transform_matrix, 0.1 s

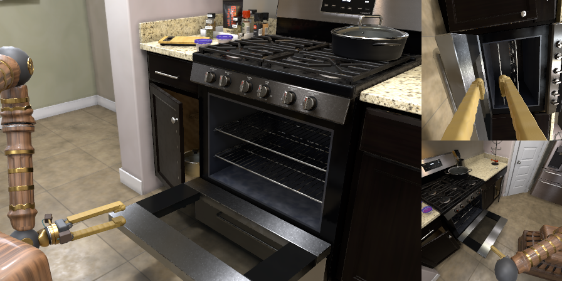R 690 152 378, 90 -44 -7, 7 -2 100, 36. Camera -202 -693 1196, 81 43 -41, 47 -88 0
matrix: 0.437 0.065 0.897 0.690 0.899 -0.021 -0.437 0.152 -0.010 0.998 -0.068 0.378; gripper: 0.036

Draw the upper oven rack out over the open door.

matrix: 0.425 0.055 0.904 0.722 0.905 -0.015 -0.425 0.115 -0.010 0.998 -0.056 0.408
